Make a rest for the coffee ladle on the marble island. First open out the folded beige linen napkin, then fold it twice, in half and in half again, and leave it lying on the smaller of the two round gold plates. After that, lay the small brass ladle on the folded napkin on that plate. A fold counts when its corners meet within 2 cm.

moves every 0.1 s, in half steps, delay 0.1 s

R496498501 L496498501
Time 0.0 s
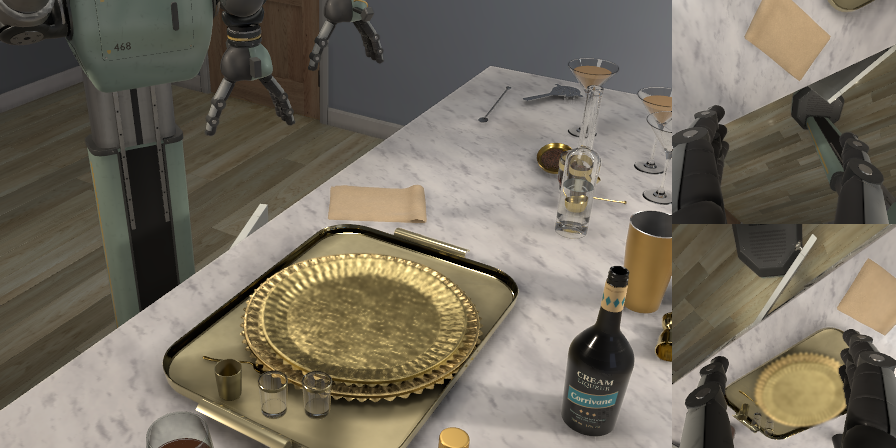C530 R462646601501600500588499547126t500425645i523574647m500574647r477574647e386560600 L506642676500600501411500454126t500576645i523426647m500426647r477426647e503559750

Li500498499r500498499
Li500490495r500490495
Li500486493r500486493
Li500480489r500480489
Li500485491r500485491
Li500487491r500487491
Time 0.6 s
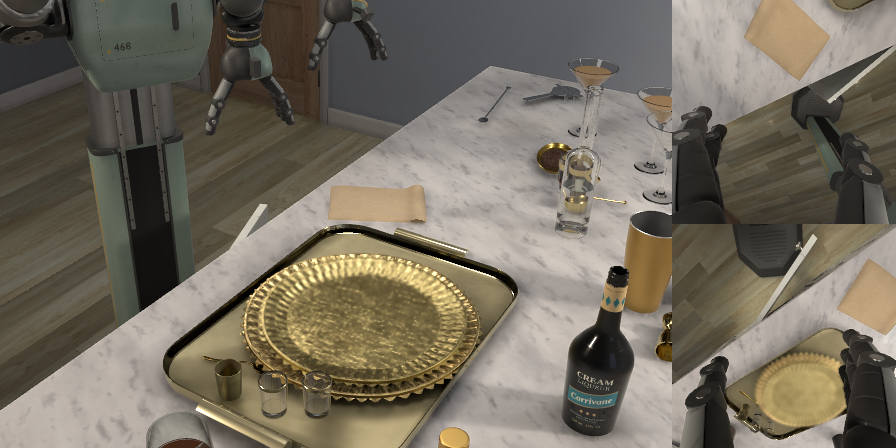C530 R462646601501600500588499547126t500425645i523574647m500574647r477574647e386560600 L506642676500600501411500454126t500576645i523408638m500426647r477408638e503559750

Li500491493r500491493
hold
hold
Ri500503499r500503499
Ri500511495r500511495
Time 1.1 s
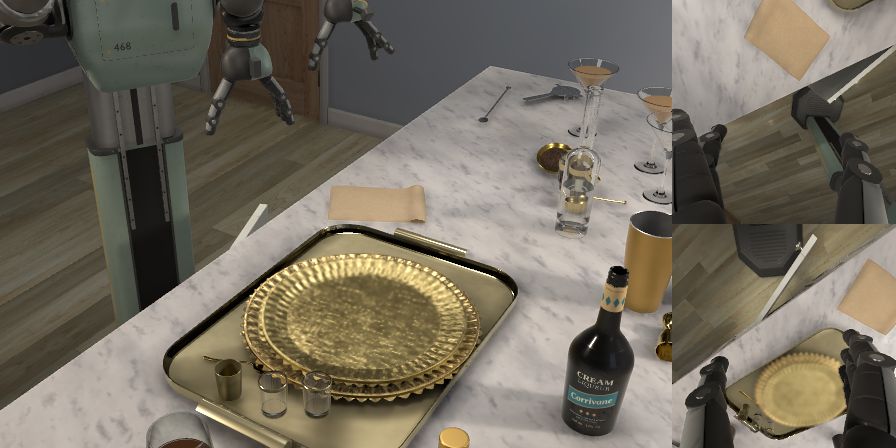C530 R462646601501600500588499547126t500425645i523574647m500574647r477574647e386560600 L506642676500600501411500454126t500576645i523398630m500426647r477398630e503559750

Ri500517491r500517491
Ri500519489r500519489
Ri500516489r500516489
Ri500512491r500512491
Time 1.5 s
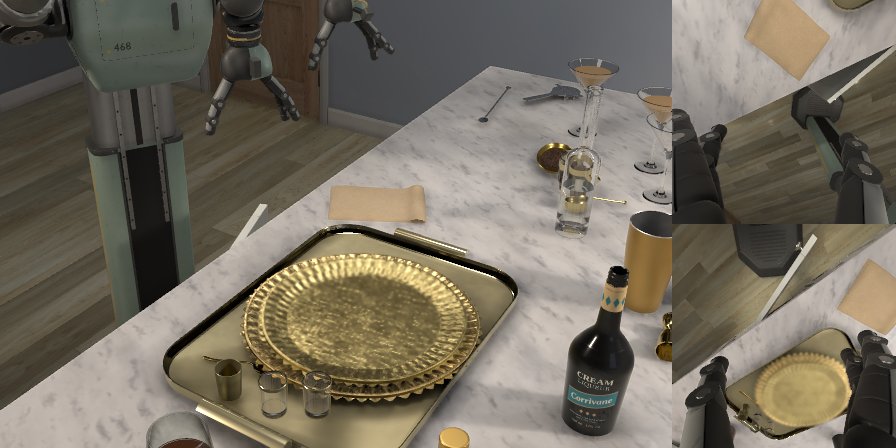C530 R462646601501600500588499547126t500425645i523592637m500574647r477592637e386560600 L506642676500600501411500454126t500576645i523398630m500426647r477398630e503559750

Ri500508493r500508493
Ri500505496r500505496
hold
L499506496500494500500t500496500m500504500e500492490
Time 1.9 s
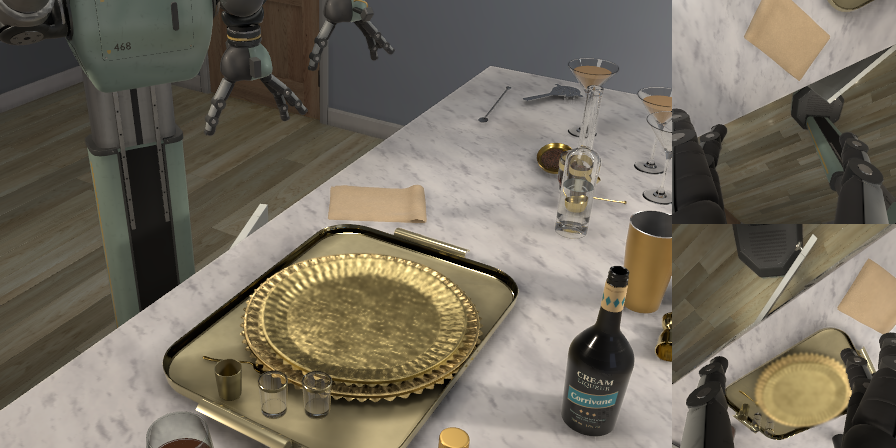C530 R462646601501600500588499547126t500424645i523602629m500574647r477602629e386560600 L506642676500600501411500454126t500576645i523398630m500426647r477398630e503559750

L504518486500486500500t500493500m500508500e505490478
L511532471500474500500t500490500m500510500
L515546458499464498500t500490500m500510500
L520558451499458498500t500491500m500510500
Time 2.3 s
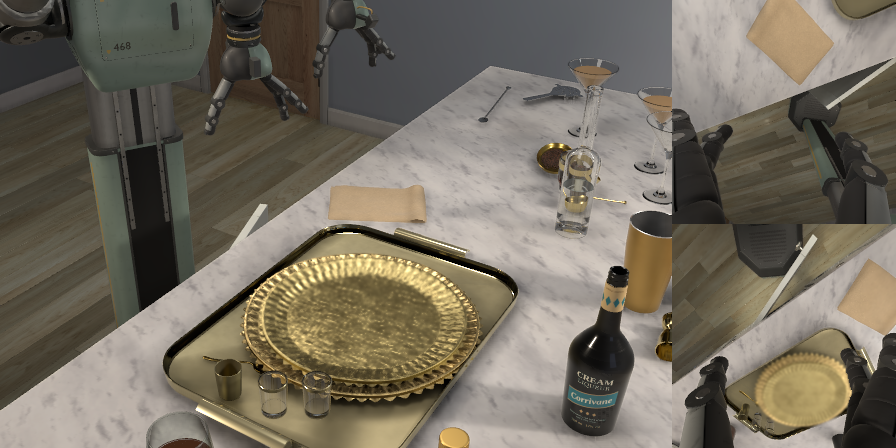C530 R462646601501600500588499547126t500424645i523603629m500574647r477603629e387560600 L508647671500600501419500442114t500567645i523398630m500436647r477398630e507558742

L520564448500454500500t500492500m500504500
L519564447498452501500m500504500
L521562445497450500500t500502500i500500499m500506500r500500499
L522562447498450497500t500494501i500502502m500519500r500502502
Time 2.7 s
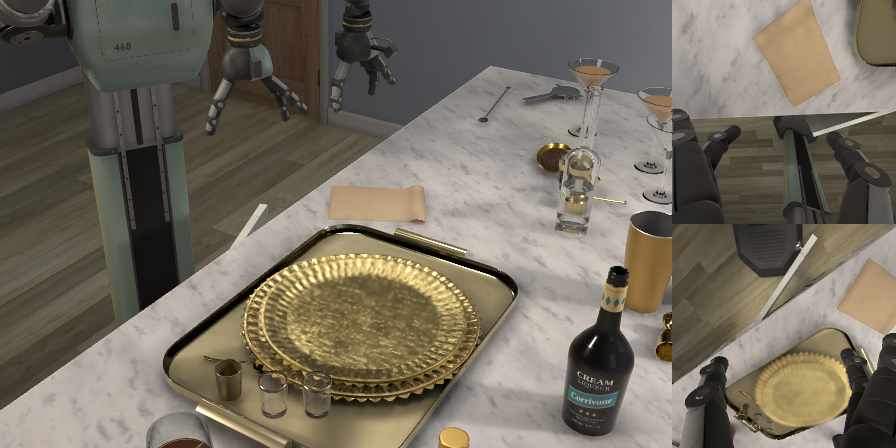C530 R462646601501600500588499547126t500424645i523603629m500574647r477603629e386560600 L513662659499600501444500417098t500559646i523398630m500443647r477398630e515560726

L522564447499450498500t500501499i500498498m500501500r500498498
L519562447499454498500t500498499i500497497m500495500r500497497
L519558450499456498500t500499499m500492500
L515548460497464500500t500499499i500496497m500496499r500496497
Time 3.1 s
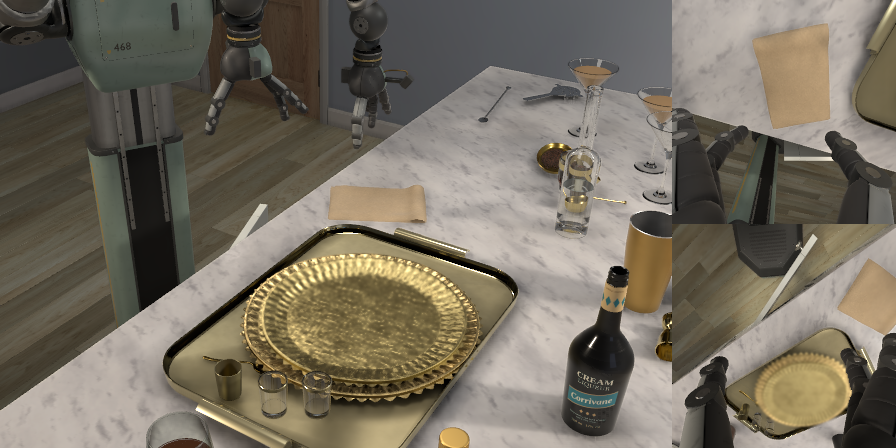C530 R462646601501600500588499547126t500424645i523603629m500574647r477603629e386560600 L518676647500600501477501403094t500558645i523400632m500447647r477400632e520565709

L509532473497474500500i500497498r500497498
L504516486499486498500i500497497r500497497
L499504496499494498500i500499499r500499499
hold
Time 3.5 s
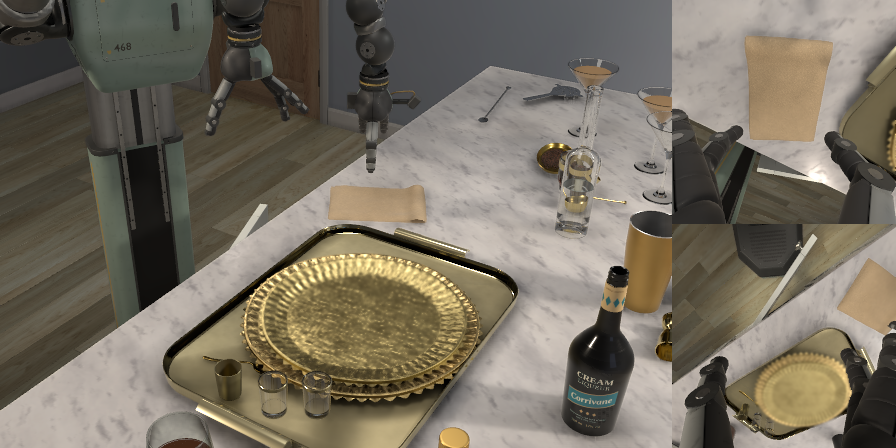C530 R462646601501600500588499547126t500424645i523603629m500574647r477603629e386560600 L521683642500600500494500400095t500557645i523399630m500445646r477399630e522568704

Li500497498r500497498
hold
Li500499499r500499499
hold
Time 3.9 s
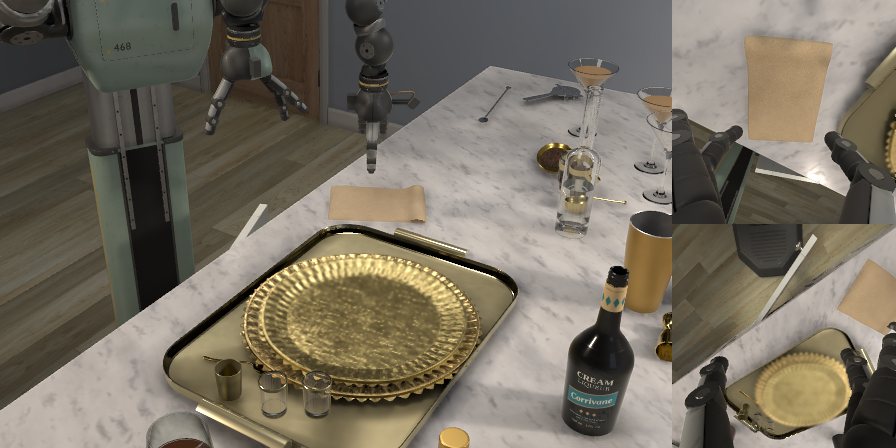C530 R462646601501600500588499547126t500424645i523603629m500574647r477603629e386560600 L521683642500600500494500400095t500557645i523398629m500444646r477398629e522568704

L497496502
L495494504
hold
L496498501
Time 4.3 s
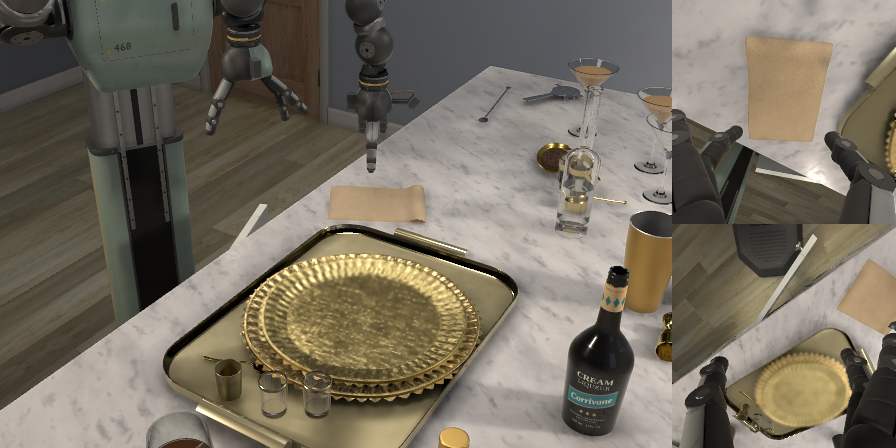C530 R462646601501600500588499547126t500424645i523603629m500574647r477603629e386560600 L521682642500600500494500400095t500557645i523397629m500444646r477397629e522567705

hold
L497502500
L498520501
L498538501
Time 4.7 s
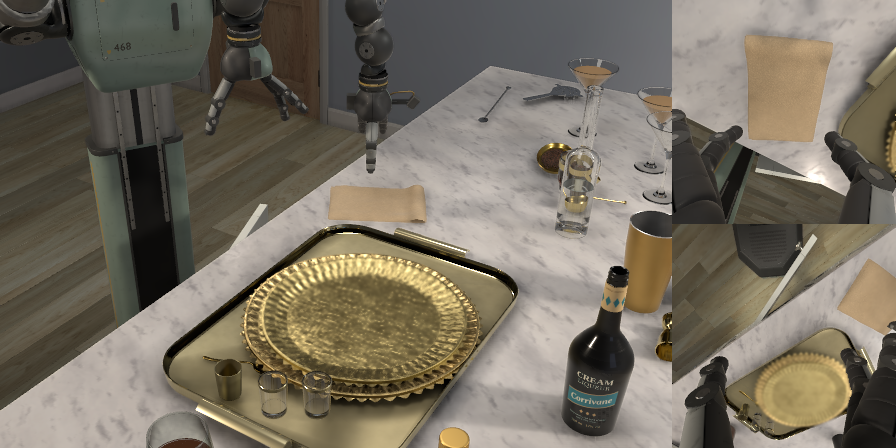C530 R462646601501600500588499547126t500424645i523603629m500574647r477603629e386560600 L521684642500600500494500400095t500557645i523397629m500444646r477397629e522568704

L498550501
L498550501500500500500
L498548501
L497550500500500500500
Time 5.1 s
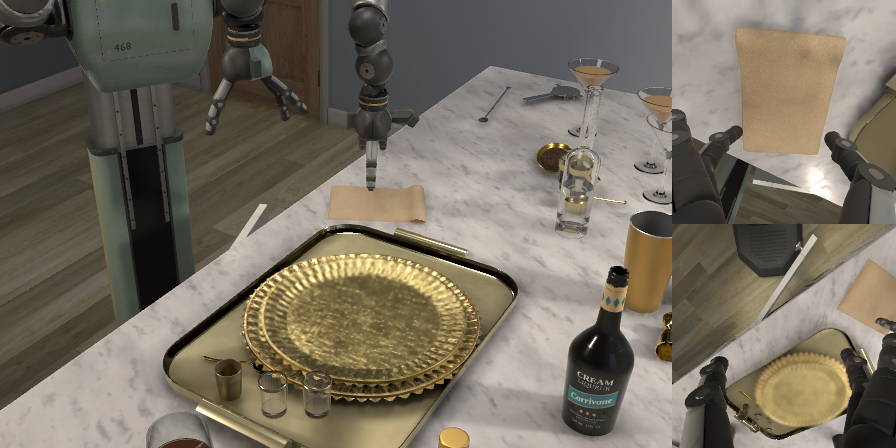C530 R462646601501600500588499547126t500424645i523603629m500574647r477603629e386560600 L521695642500600501494501400095t500557645i523397629m500444646r477397629e524573699

L496548501
L497538502502500499500
L498526501
L497516500500500500500
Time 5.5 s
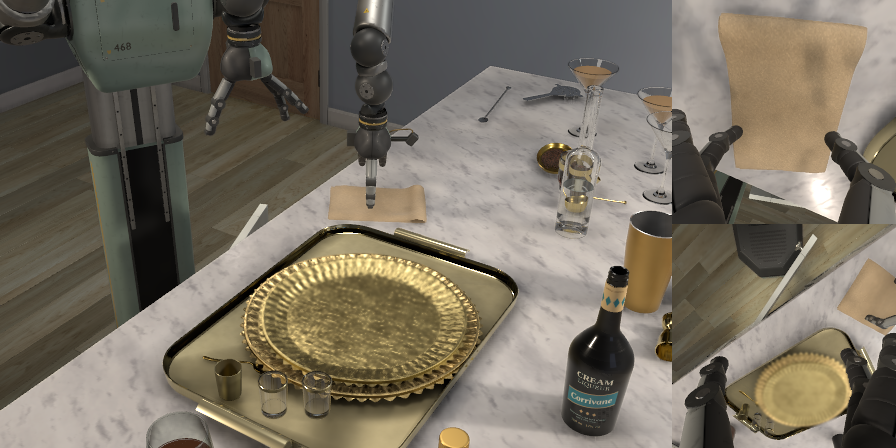C530 R462646601501600500588499547126t500424645i523603629m500574647r477603629e386560600 L521704642500600501494501400095t500557645i523397629m500444646r477397629e526578694

L496508501
L497502502
L497500502
L498500501
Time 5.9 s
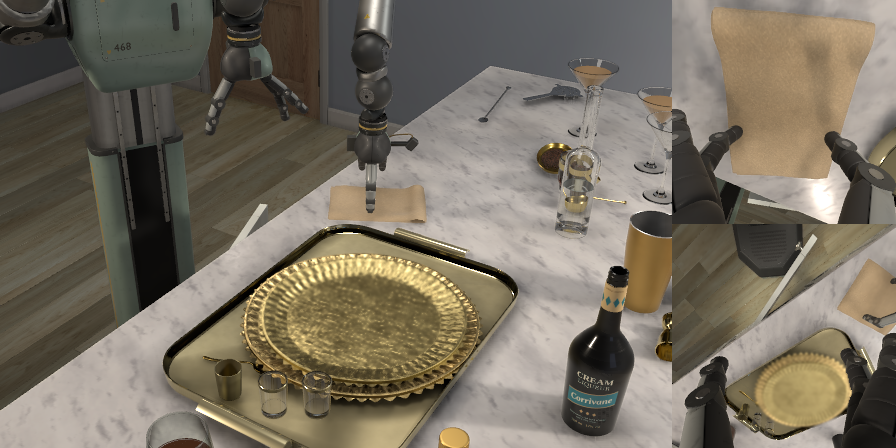C530 R462646601501600500588499547126t500424645i523603629m500574647r477603629e386560600 L521706642500600501494501400095t500557645i523397629m500444646r477397629e526579693

L498500501
hold
L496500501
L496502501
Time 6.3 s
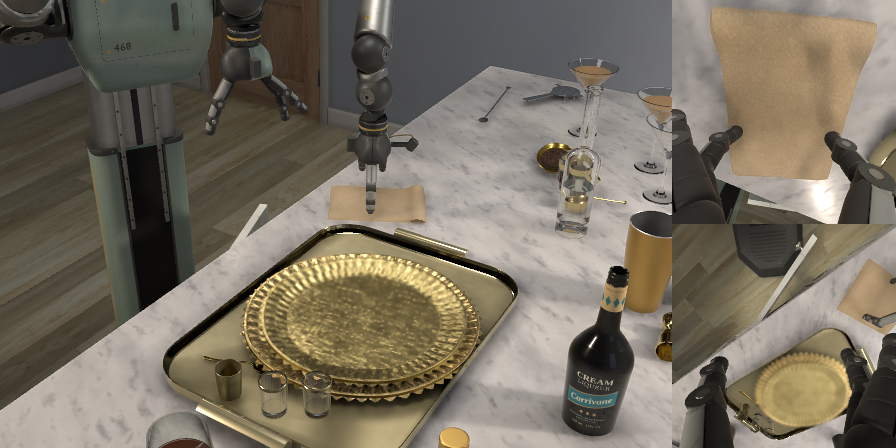C530 R462646601501600500588499547126t500424645i523603629m500574647r477603629e386560600 L521706642500600501494501400095t500557645i523397629m500444646r477397629e526579693

hold
L498500501
hold
hold
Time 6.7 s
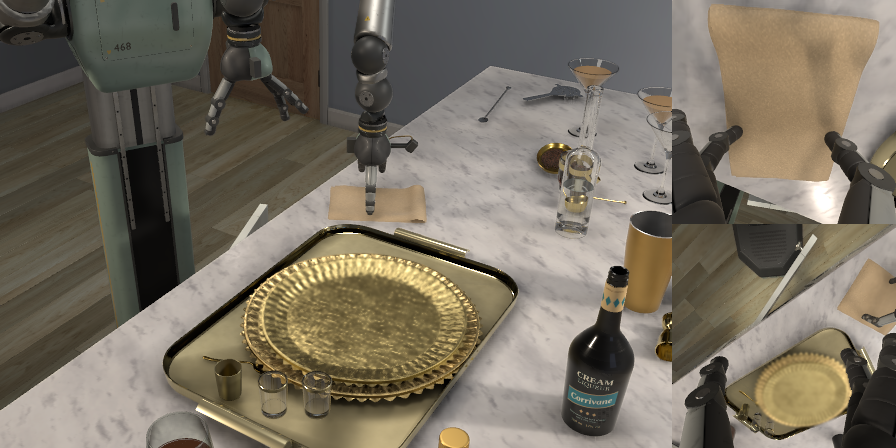C530 R462646601501600500588499547126t500424645i523603629m500574647r477603629e386560600 L521707642500600501494501400095t500557645i523397629m500444646r477397629e526579693

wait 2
L498500501
hold
L497502500
hold
L497500502
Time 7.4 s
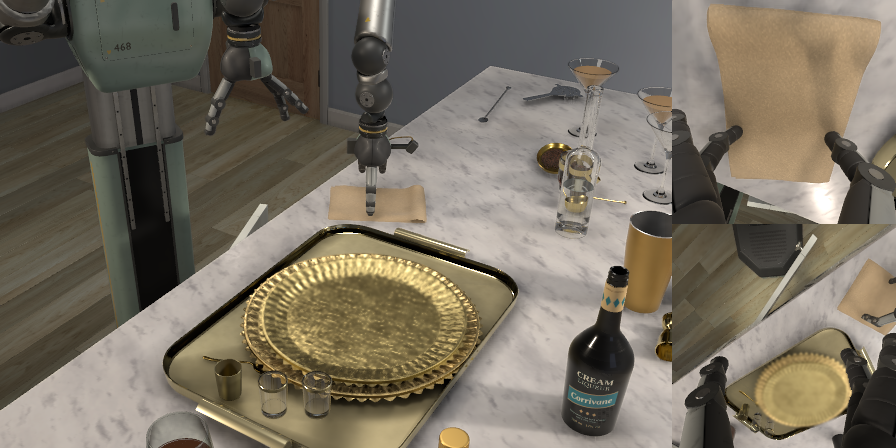C530 R462646601501600500588499547126t500424645i523603629m500574647r477603629e386560600 L521708642500600501494501400095t500557645i523397629m500444646r477397629e526580692

L497500502
hold
L497500500
hold
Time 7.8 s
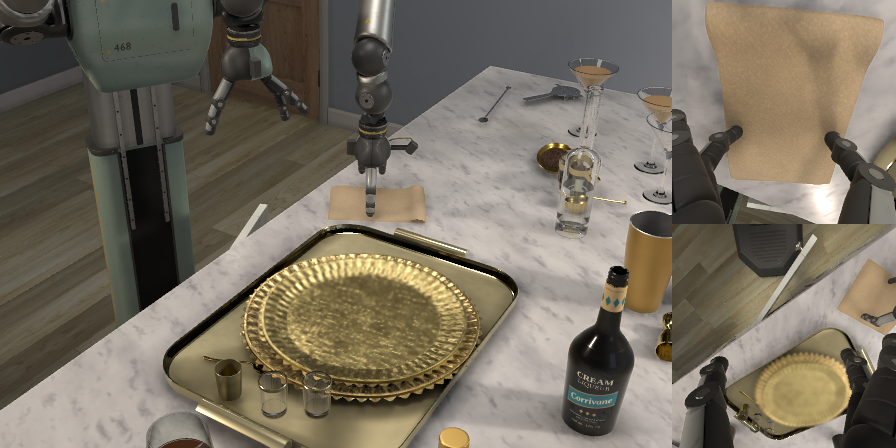C530 R462646601501600500588499547126t500424645i523603629m500574647r477603629e386560600 L521708642500600501494501400095t500557645i523397629m500444646r477397629e526580692

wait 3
L497500502
Lm500500501
L498502501
hold
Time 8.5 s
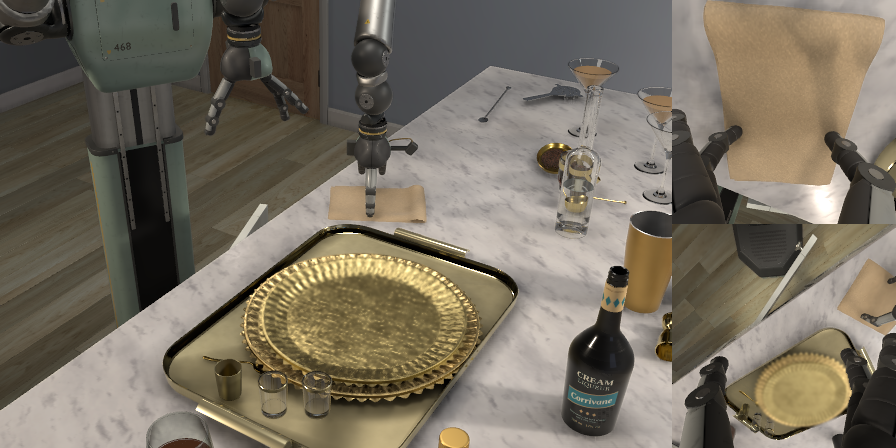C530 R462646601501600500588499547126t500424645i523603629m500574647r477603629e386560600 L521709642500600501494501400095t500557645i523397629m500444647r477397629e526580692

hold
L497500502m500501500
hold
hold
hold
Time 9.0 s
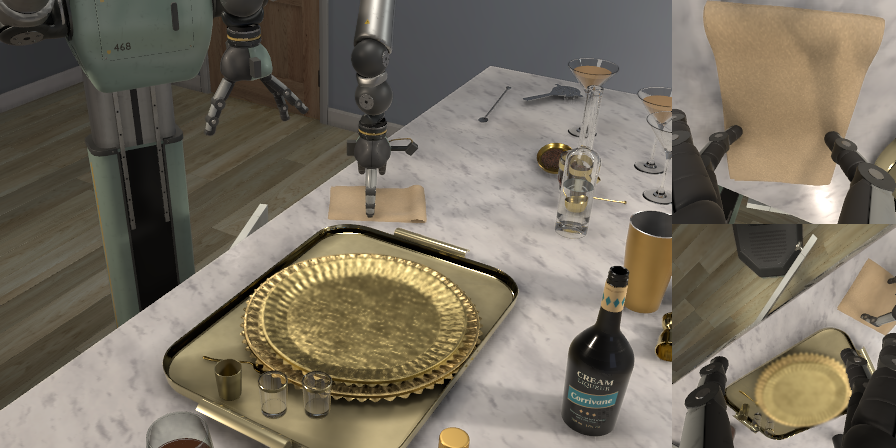C530 R462646601501600500588499547126t500424645i523603629m500574647r477603629e386560600 L521709642500600502494502400095t500557645i523397629m500444647r477397629e526580692

hold
L498502501500500500500
L497502500503500500500
L497500500
hold
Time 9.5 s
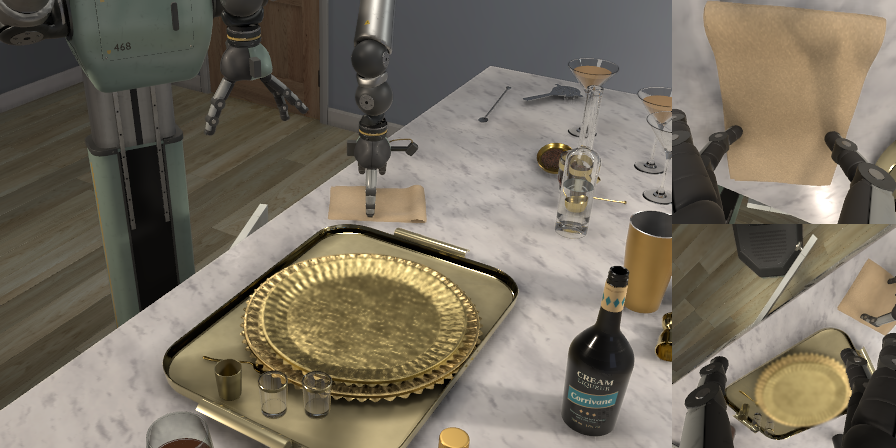C530 R462646601501600500588499547126t500424645i523603629m500574647r477603629e386560600 L521709642500600503494503400095t500557645i523397629m500444646r477397629e526580690

Lm500501501
L497500502t500501501
hold
hold
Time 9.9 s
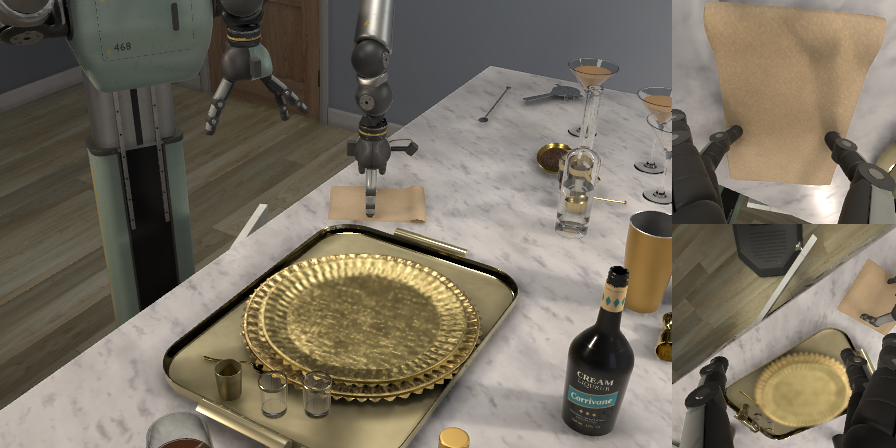C530 R462646601501600500588499547126t500424645i523603629m500574647r477603629e386560600 L521708642500600503494503400095t500557645i523397629m500444647r477397629e526580691

Lm500501500
L497500502500494500500
L497500502499488498500t500496500i500502501m500505500r500502501
L497502502499480498500t500492500i500505505m500511500r500505505
L498500504497472500500i500506505m500509500r500506505
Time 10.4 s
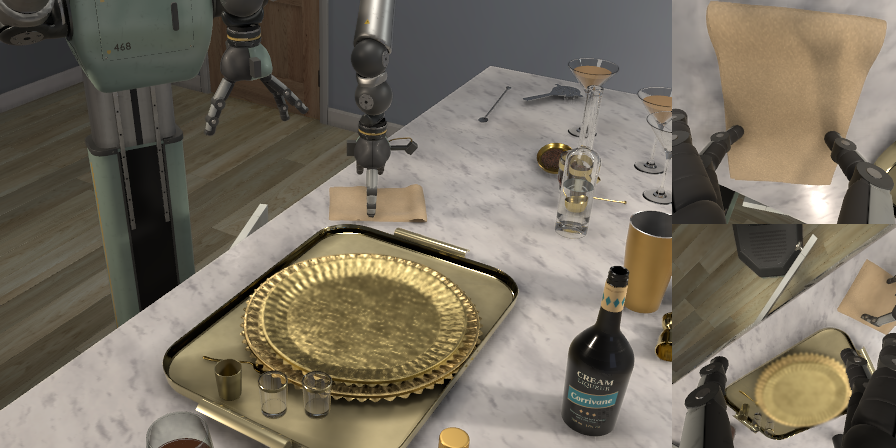C530 R462646601501600500588499547126t500424645i523603629m500574647r477603629e386560600 L521708642500600502502502400090t500555645i523400631m500447647r477400631e526581692

L497500505497468500500t500495500i500506505m500506500r500506505
L494500505497464500500t500497500i500506505r500506505
L492502503497464500500t500498500i500505504m500501500r500505504
L491502505497464500500t500498500i500502501r500502501
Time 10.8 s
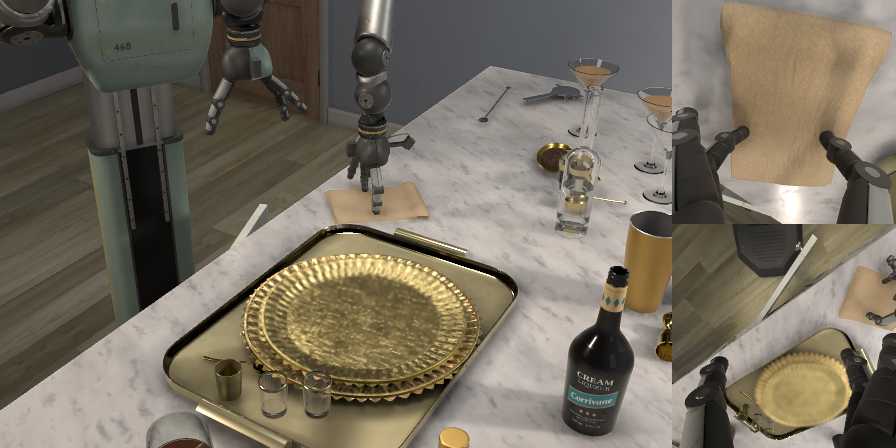C530 R462646601501600500588499547126t500424645i523603629m500574647r477603629e386560600 L520708643500600501527501404081t500551645i523406637m500452646r477406637e527582695

L491500507500464500500t500498500i500497497r500497497
L491500507500464500500t500498500i500496497r500496497
L489500506497466500500t500498500i500496497r500496497
L489500506497466500500i500497498r500497498
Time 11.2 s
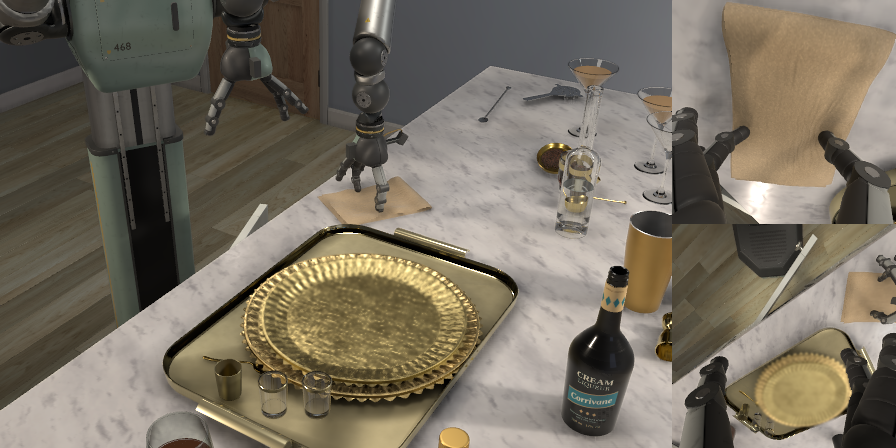C530 R462646601501600500588499547126t500424645i523603629m500574647r477603629e386560600 L519708644500600501551500414079t500549645i523404634m500453646r477404634e528583696

L489500509500464500500i500498498r500498498
L487502510500464500500i500498498r500498498
L485500510499464498500i500498498r500498498
L483500508499464498500
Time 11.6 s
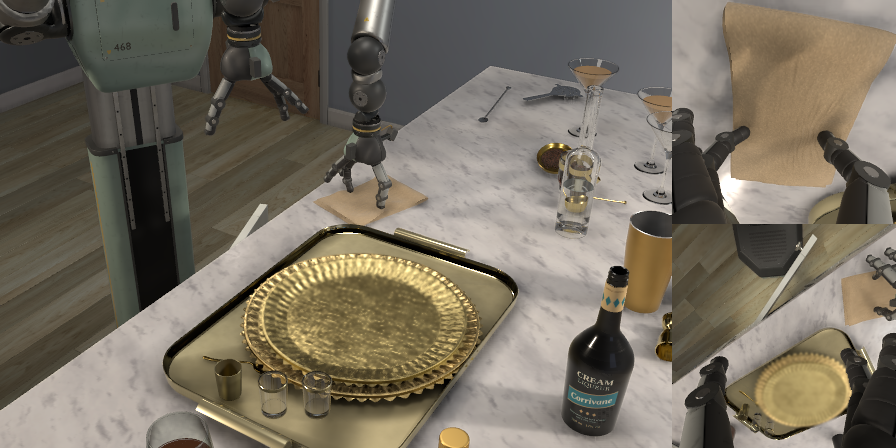C530 R462646601501600500588499547126t500424645i523603629m500574647r477603629e386560600 L517708646500600501572500430078t500549645i523401632m500453646r477401632e529584698

L485500510499466498500i500498499r500498499
L483500511500466500500
L483500511500466500500t500499500
L485500510499468498500
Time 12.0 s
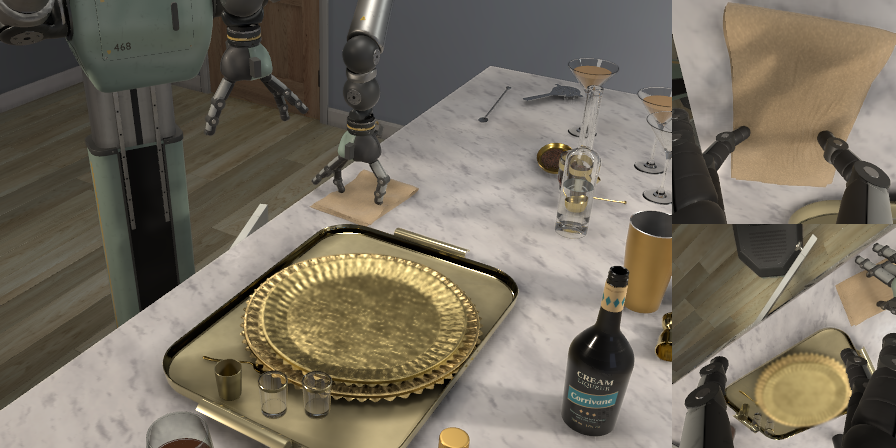C530 R462646601501600500588499547126t500424645i523603629m500574647r477603629e386560600 L514708647500600501587501451078t500549645i523399631m500453646r477399631e529585700

L486500508499476498500i500499499r500499499
L489500506499484498500
L492500503499490498500t500503500i500498498m500496501r500498498
Lt500507500m500492501
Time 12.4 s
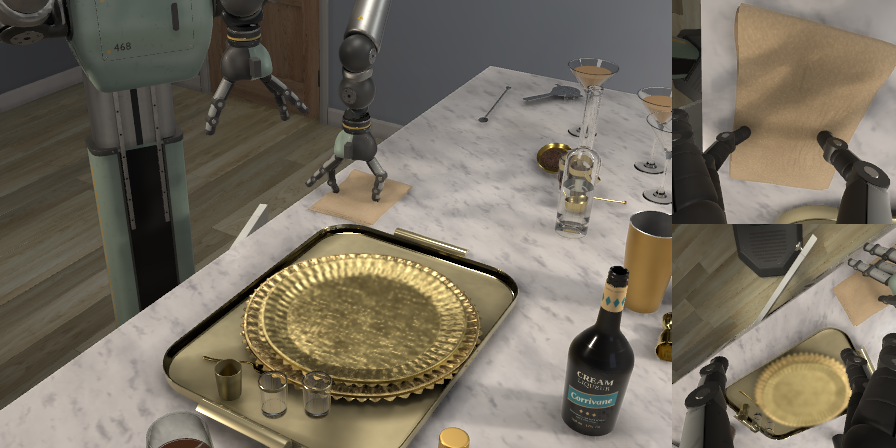C530 R462646601501600500588499547126t500424645i523603629m500574647r477603629e386560600 L512708649500600501593500463077t500548645i523398630m500454646r477398630e530586701

Lt500509500m500488500
Lm500488500
Lm500490499
L498500501
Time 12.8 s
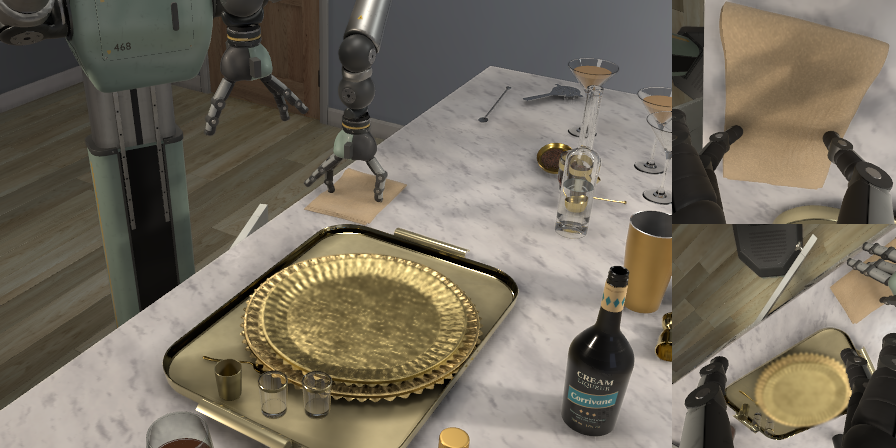C530 R462646601501600500588499547126t500424645i523603629m500574647r477603629e386560600 L512708648500600500593500463097t500556645i523397629m500442647r477397629e530586701

R497502502t500503500m500497500 L498496501t500492500m500503500
R497508502500500497500t500506500m500494500 L497490502t500488500m500509501
R497516502502500496500t500509500m500491500 L497480502m500513501
R495524504503500495500t500510500m500490500 L497470500m500512500
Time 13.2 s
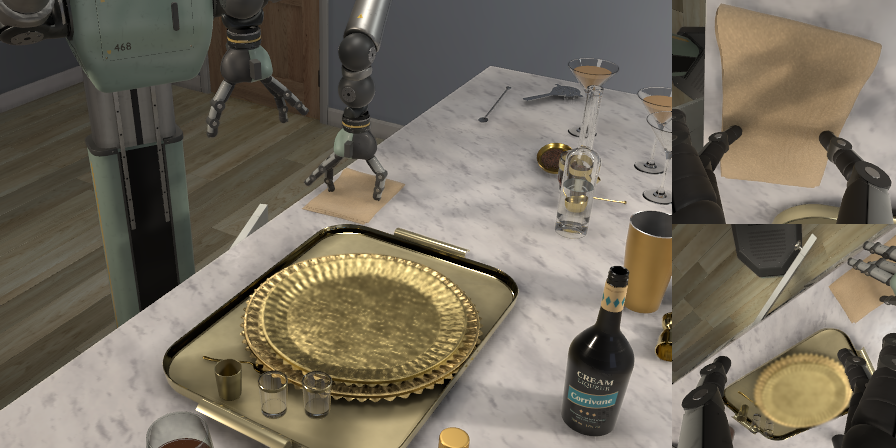C530 R462648602502600501588498547119t500430645i523603629m500567647r477603629e386562598 L512707649500600500593500463082t500547645i523397629m500448647r477397629e530585702

R495532504502500493500t500510500m500490500 L496470498500506500500m500511500
R495540504504500492500t500508499m500490499 L493478498500516500500m500511500
R497546505505500491500t500506499m500489499 L491484495500528500500t500496500m500511500
R497550505505500491500t500506500m500489500 L487484490500540500500t500493500m500512500
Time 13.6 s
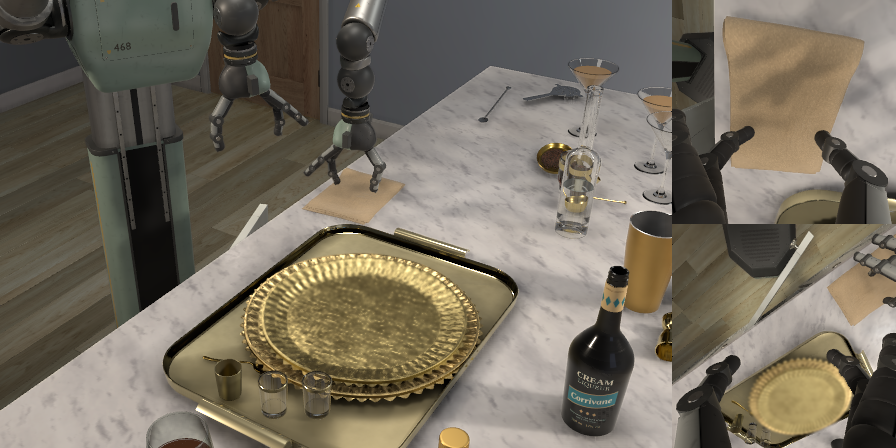C530 R462656602507600504588492547095t500441645i523603629m500554646r477603629e383567592 L511702648500600500588500453066t500545645i523397629m500461647r477397629e529582703

R495554507504500489500t500507500m500489500 L484480487500550500500t500492500m500512500
R495554507504500489500t500508500m500489500 L483478488500556500500t500491500m500511500
R495552507505500491500t500509500m500489500e490536475 L483480488499558498500t500490500m500505500
R497552505505500491500t500509500m500489500e490534477 L483484488499558498500t500488500m500504500
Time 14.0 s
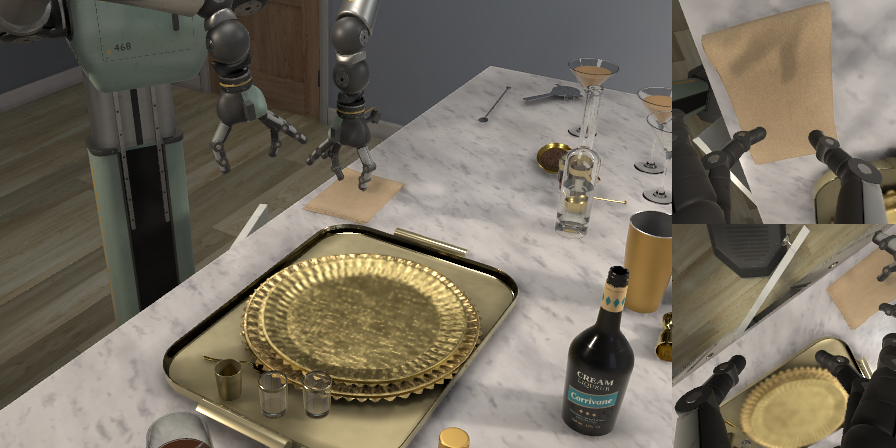C530 R462669603514599507587484546075t500448645i523603629m500541646r477603629e381576585 L508698645500600500562500422044t500535646i523397629m500474647r477397629e527578700

R495554507504500489500t500509500m500488500 L484486487500558500500t500493498i500502502m500512497r500502502
R495554507504500489500t500509500m500488500 L483486485500558500500t500498500i500500501m500501500r500500501
R497552505505500491500t500509500m500494500 L483488485500558500500t500497499m500499500
R497552505505502491500t500509500m500495500 L482490486500560500500t500497500
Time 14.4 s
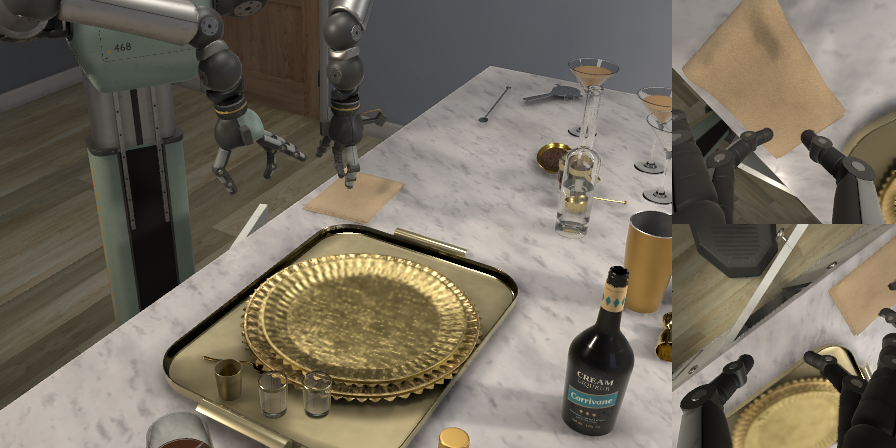C530 R462680604521597511586476546053t500458645i523603629m500528647r477603629e378584580 L506695642500600500523500403034t500529645i523398630m500478646r477398630e524574696

R495552507505500491500t500510500m500496500 L483490488499560498500i500499499r500499499e492492481
R497548505505500491500t500511500 L483494488499558498500
R497542505504500492500t500511499 L483498488500556500500
R495534504502500493500t500505499i500499501m500491498r500499501 L484500490502554499500
